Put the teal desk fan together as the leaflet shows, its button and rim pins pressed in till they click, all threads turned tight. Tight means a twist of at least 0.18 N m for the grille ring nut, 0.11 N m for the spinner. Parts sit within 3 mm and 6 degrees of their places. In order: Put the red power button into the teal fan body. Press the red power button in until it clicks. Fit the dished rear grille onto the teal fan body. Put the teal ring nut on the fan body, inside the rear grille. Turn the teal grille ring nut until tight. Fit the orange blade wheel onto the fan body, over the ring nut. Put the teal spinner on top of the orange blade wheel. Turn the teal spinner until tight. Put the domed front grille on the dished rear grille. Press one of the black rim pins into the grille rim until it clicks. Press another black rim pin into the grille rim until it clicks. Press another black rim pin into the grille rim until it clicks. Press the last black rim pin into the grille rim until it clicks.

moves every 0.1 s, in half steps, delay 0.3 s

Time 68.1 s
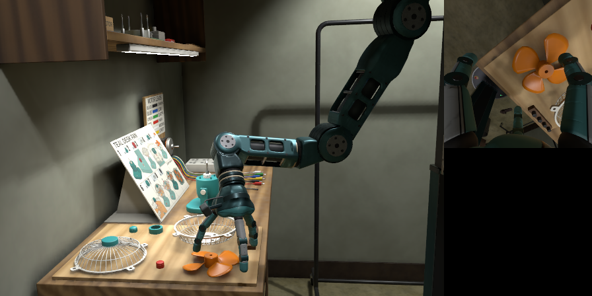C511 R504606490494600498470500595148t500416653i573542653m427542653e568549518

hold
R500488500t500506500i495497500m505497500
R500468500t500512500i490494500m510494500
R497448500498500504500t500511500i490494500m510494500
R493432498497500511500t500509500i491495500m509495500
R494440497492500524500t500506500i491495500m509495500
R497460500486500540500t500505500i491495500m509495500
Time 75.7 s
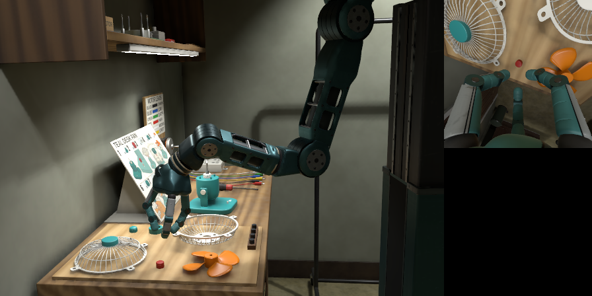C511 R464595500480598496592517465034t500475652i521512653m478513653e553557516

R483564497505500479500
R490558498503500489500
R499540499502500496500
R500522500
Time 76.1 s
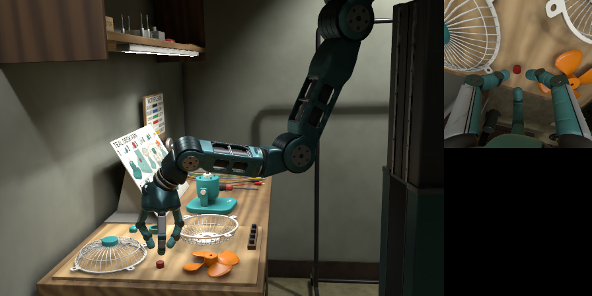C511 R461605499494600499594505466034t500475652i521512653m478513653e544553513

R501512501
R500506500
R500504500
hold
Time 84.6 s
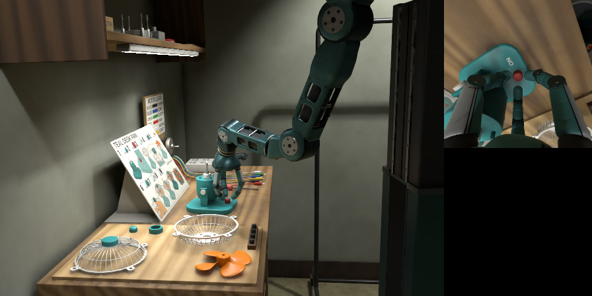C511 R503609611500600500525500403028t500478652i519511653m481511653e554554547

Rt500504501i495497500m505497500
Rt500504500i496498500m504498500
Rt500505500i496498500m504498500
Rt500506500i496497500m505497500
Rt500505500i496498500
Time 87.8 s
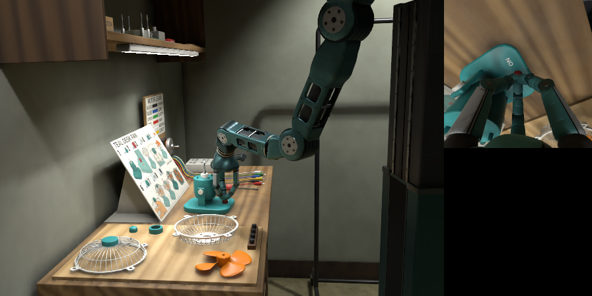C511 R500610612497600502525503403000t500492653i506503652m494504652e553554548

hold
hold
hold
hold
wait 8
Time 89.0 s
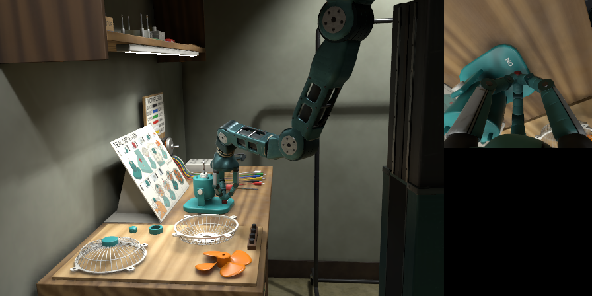C511 R500610612497600502525503403000t500491653i506503652m494504652e553554548

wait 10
R520534487
hold
hold
hold
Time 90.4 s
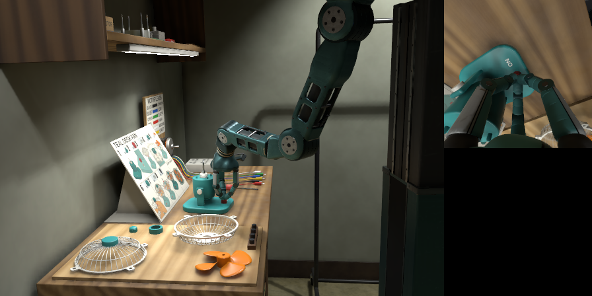C511 R500610612497600502525503403000t500491653i506503652m494504652e553554548

hold
hold
hold
hold
hold
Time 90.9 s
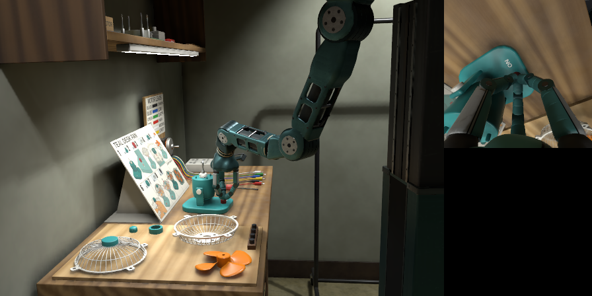C511 R500610612497600502525503403000t500491654i506503652m494504652e553554548

hold
hold
hold
hold
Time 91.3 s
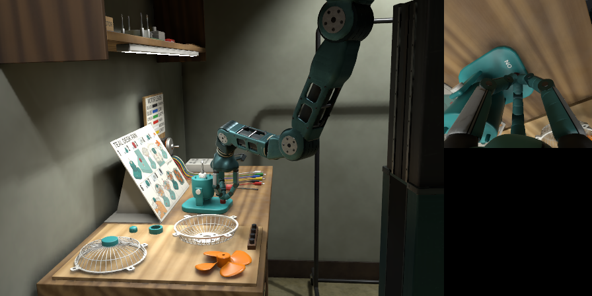C511 R500610612497600502525503403000t500491654i506503652m494504652e553554548

hold
R517528489t500510495i491495495
R517510489t500500499i499500499m500500501
R515486489t500467507i528516507m471517509
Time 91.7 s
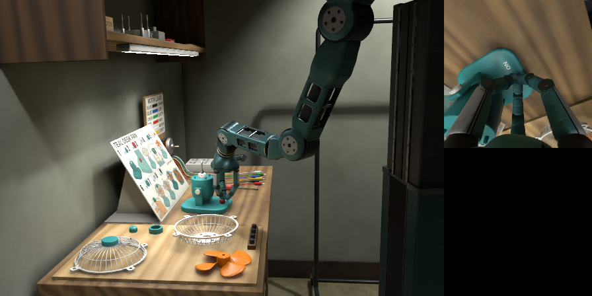C511 R501610612497600502525503403000t500490654i506504652m494503651e553554548

R500434500t500439504i558533503m442533504
R497400500500502500500t500431497i562536498m438536498
R486388491504514504500t500455492
R474396481508532509500t500480494
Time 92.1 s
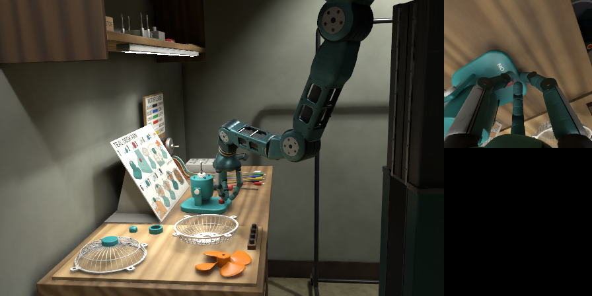C511 R503607611500600500525500403031t500473659i519511657m481511657e554555547

R457440469509552516500
R442484458510568523500i502501499
R440508452507574529500
R443512450504574534500
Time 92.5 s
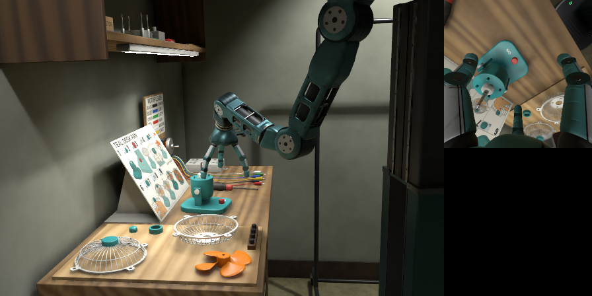C511 R500587609496600504513504401148t500417653i571541654m429541654e550553548

R444512448499572537500
R444510445494570541500
R446510444487568545500
R447510443481566547500
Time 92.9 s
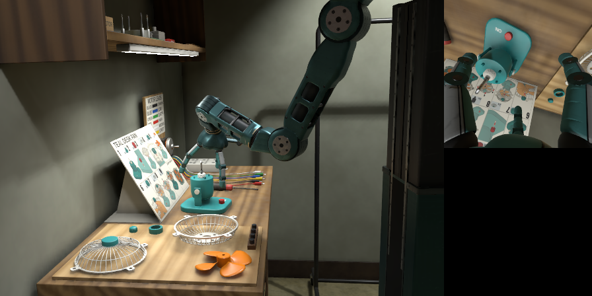C511 R485586598478596517453505412148t500415653i573542653m427542653e545552543

R450510440474564546500
R453510434469564545500
R456510432461562547500
R458508428457558545500
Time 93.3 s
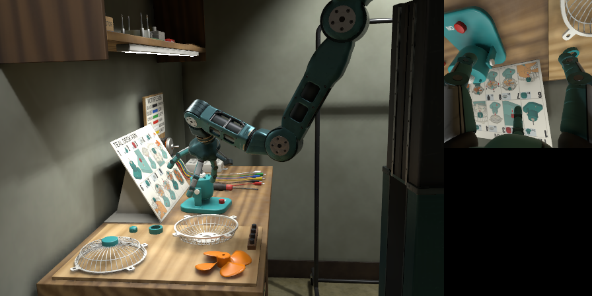C511 R473588586458587525419475447148t500415653i573542653m427542653e542552539

R459506418447558540500
R467504414439558534500
R490502422435558524500
R515498434436560513500
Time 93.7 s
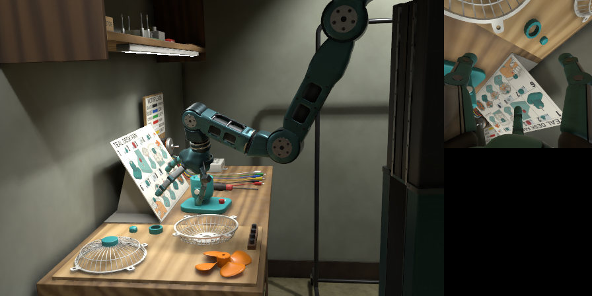C511 R464589572443578525418443492148t500415653i573542653m427542653e542553536

R535496449436564507500
R548494461439564505500
R559494470443566501500
R565496476446568498500
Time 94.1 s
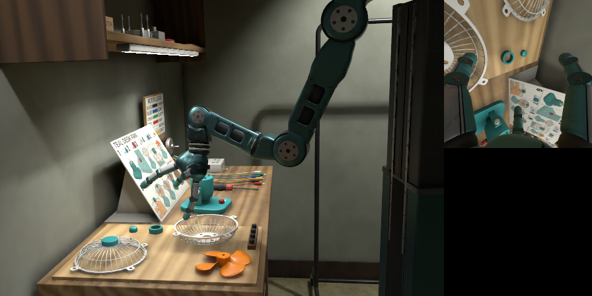C511 R462590553439577517444443560148t500415653i573542653m427542653e546554534

R567496479448570497500
R569496480451570497500
R569496480454572494500
R569496480458570493500
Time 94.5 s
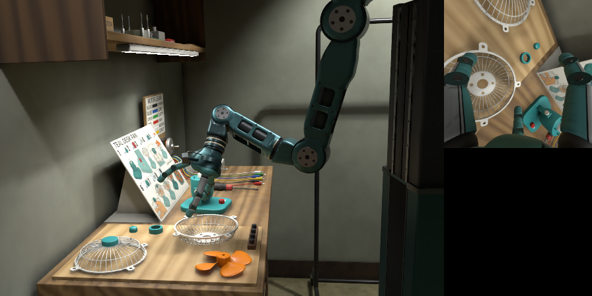C511 R473589547445583513480472594148t500415653i573542653m427542653e559559532

R560498483465562494500
R549498488470552495500
R533498491482536495500
R519500496490522498500
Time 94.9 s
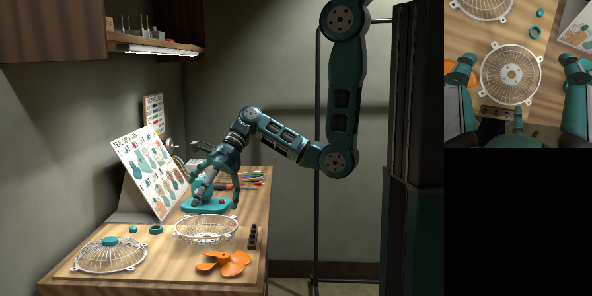C511 R490588542455589509538509592148t500415653i573542653m427542653e575561525

R509500498494512500500
R506500500499506499500
hold
R501502499500500500500
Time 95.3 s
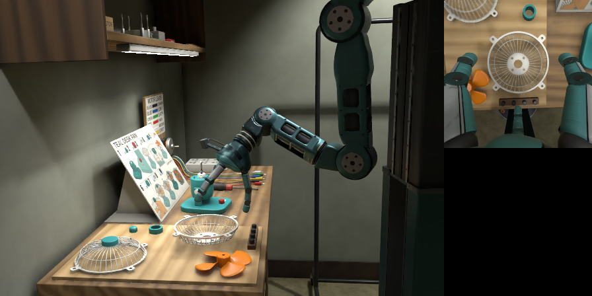C511 R497588540460591508560520578148t500415653i573542653m427542653e585561520

hold
R500500500
hold
Rt500496498i504502498m496502498
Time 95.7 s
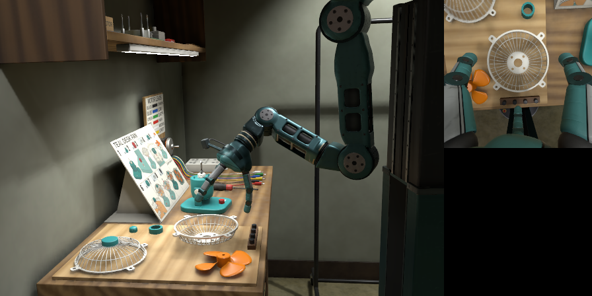C511 R497588540460591508561520577148t500415653i573542653m427542653e586560519

Rt500488493i511506494m489506494
Rt500481487i517510488m483510488
Rt500481486i518510487m482510487
Rt500488490i512507490m487507490
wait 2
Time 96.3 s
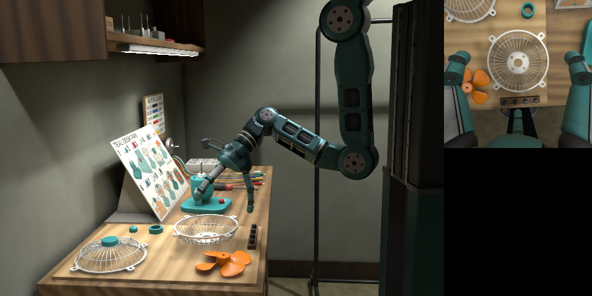C511 R497588540460591508561520577148t500404646i582548647m418547647e586560519

hold
R493508501496506493500
R484518504492514486500
R474532505487524477500
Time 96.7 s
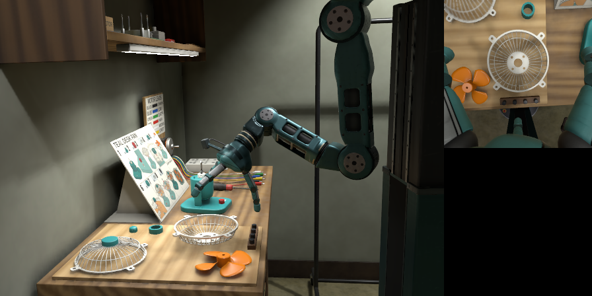C511 R497588540460591508561520577148t500392636i594554638m406554638e586560519

R467542506483534470500
R461548508483540464500
R461552508487540463500
R470556506493530471500
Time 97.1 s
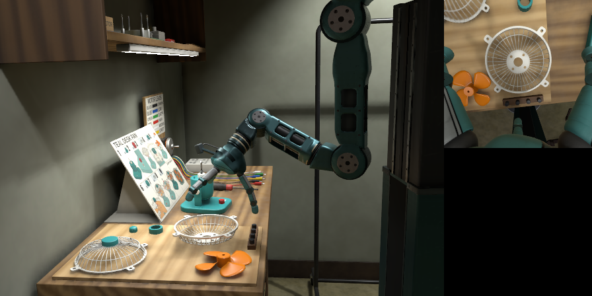C511 R495592540471595506570517569148t500392636i594554637m405555638e580561522

R483558502495520483500
R494548500
R500534500500502500500
R503518500
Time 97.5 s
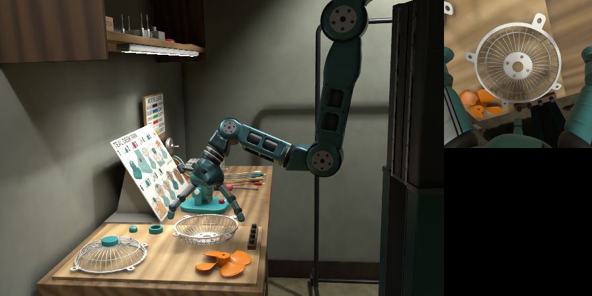C511 R487603542497600501589502545148t500392636i594554637m405555638e566560528

hold
hold
hold
Rt500507506i494497503m506497503
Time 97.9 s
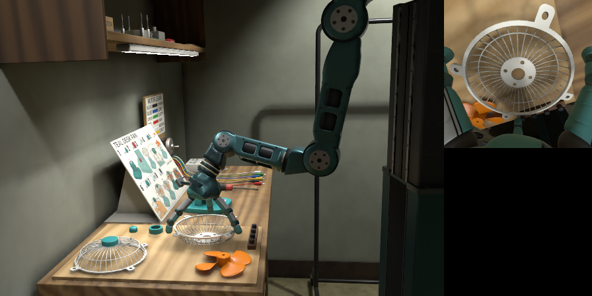C511 R487611542500600500591500542148t500392636i594554637m405555638e565560528

R500498500t500513510i490494507m511494507
Rt500513510i489494508m510494507
Rt500511508i490494508m509495507
Rt500506504i489494508m510494507
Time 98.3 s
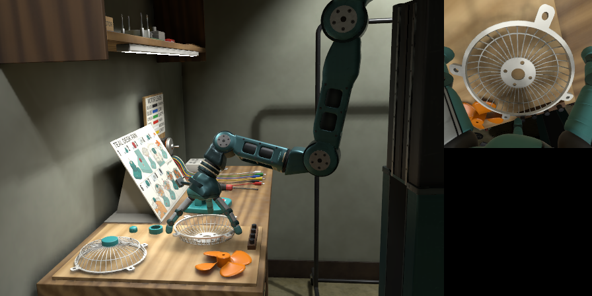C511 R487611542500600500591500542148t500393637i593554638m407554638e565560528

Rt500500499i496498502m504497502
Rt500503500i491495504m509495504
Rt500508502i485492506m514492506
Rt500510504m514492507
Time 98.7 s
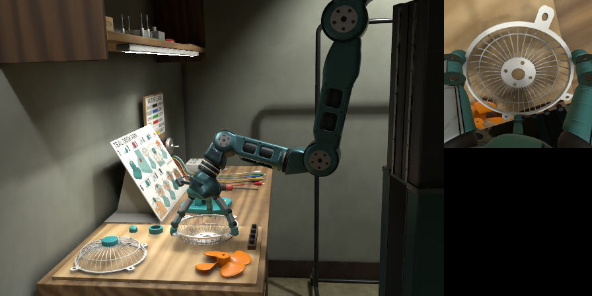C511 R487611542500600500591500542148t500404646i585549645m415549645e565560528

hold
Rm514492507
R500502500
R500504500
hold
R500504500
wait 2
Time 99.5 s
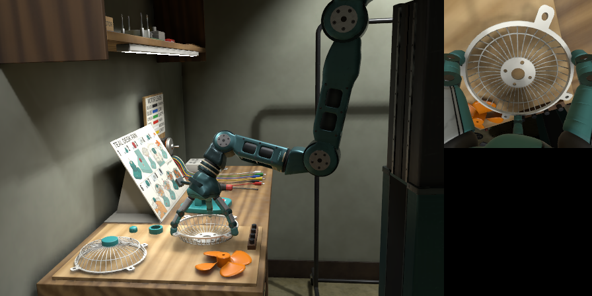C511 R487611542500600500591500542148t500405645i584548645m416548645e565560528

R500486500
R498464504
R489438518500502500500
R481422539
R472422564500504500500
R465430586500504500500
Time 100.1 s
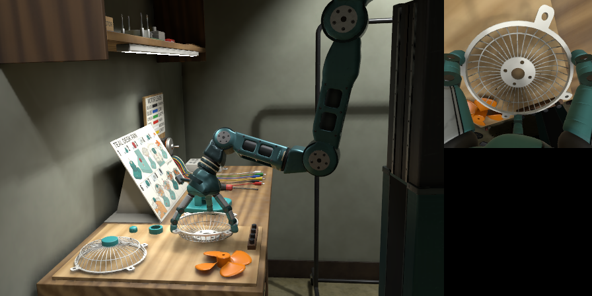C511 R487608542500600500591500542148t500405645i584548645m416548645e564560528

R466432599500504500500
R473432604500506500500
R480434605501506499500
R486434606501504499500t500509504i487492506m513492506
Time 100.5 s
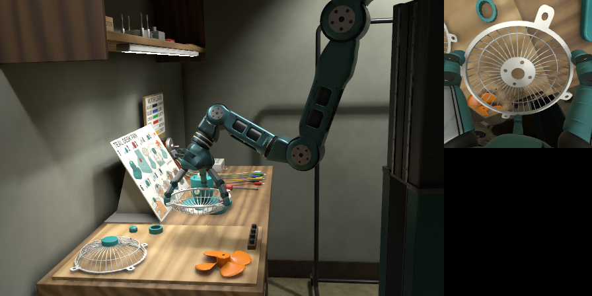C511 R482593553500600500592500540148t500405645i584548645m416548645e553557536

R492438609500504500500
R498444613500506500500
R505452615501506501500
R510462614503506500500
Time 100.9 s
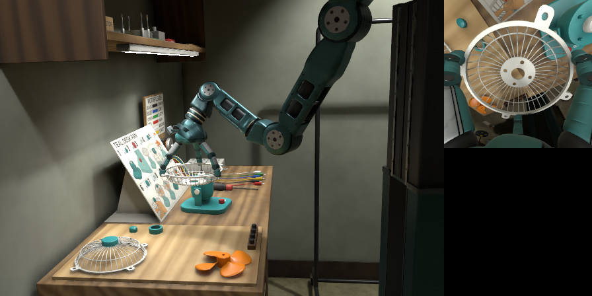C511 R477577579500600500593500536148t500405645i584548645m416548645e541548550

R513480600
R515496581500502500500
R512506551500502500500
R506508527
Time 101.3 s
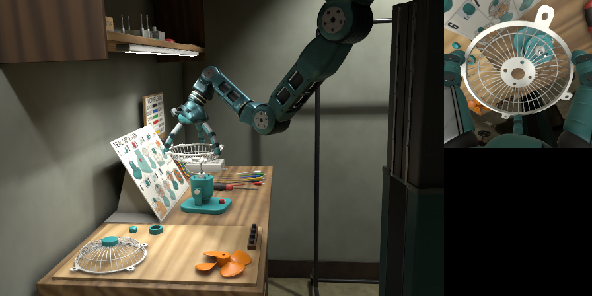C511 R478566604500600500595500532148t500405645i584548645m416548645e536537567

R502506514
R501504507
Rt500510504i487491506m512492506
R501500501i487491506m512492506
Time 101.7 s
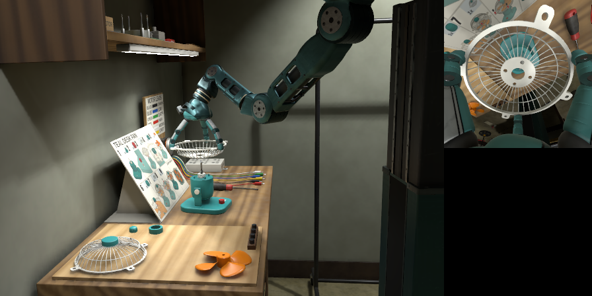C511 R480567617500600499595500531148t500405645i584548645m416548645e536531574

Ri487491506m512492506
Ri487491507m512492506
Ri487491507m512492506
Ri487491507m512492506
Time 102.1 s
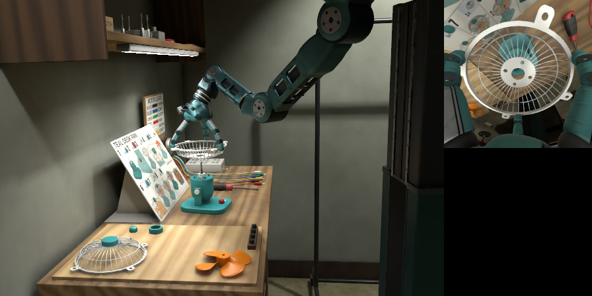C511 R481567618500600500595500531148t500405645i584548644m416548645e536531575

Ri487491507m512492506
Ri487491507m512492506
R500504500500502500500i487491507m512492506
R500520500500504500500i487491506m512492506
R501538499500506500500i487491506m512492506
R501556499500508500500i487491506m512492506
R500564500501508501500i488491506m512492506
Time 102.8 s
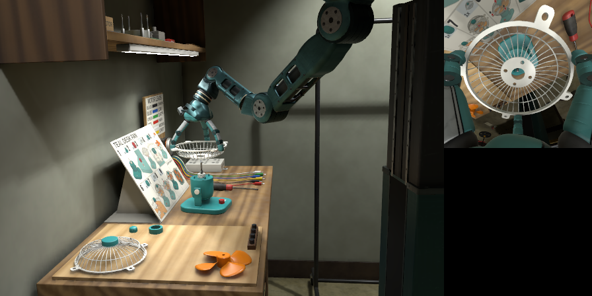C511 R481568618500600500595500530148t500405645i584548645m416548645e536531574

R499552499i488491507m512492506
R500534500i488491507m512492506
R500524500i487491507m511492506
R501518499i487491506m512492506
